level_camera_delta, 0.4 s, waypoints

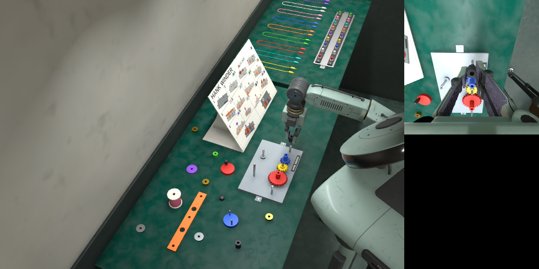R 282 1256 1156, 0 100 1, 91 0 -42, 17. Base. Camera 1361, -4 73 69, 100 6 0

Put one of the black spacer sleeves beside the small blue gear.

R500510498499500500483 B500500500
